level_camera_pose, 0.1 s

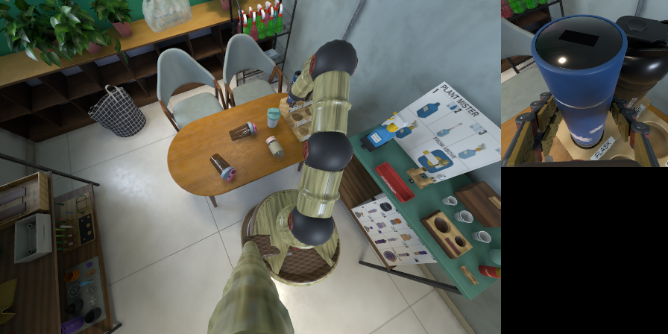R 290 824 856, 20 62 76, 97 1 -26, 64. Camera 1058, 0 93 36, 100 0 0
R572706464520562576597501474064

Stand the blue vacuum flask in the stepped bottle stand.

R572707464520562576597501474054
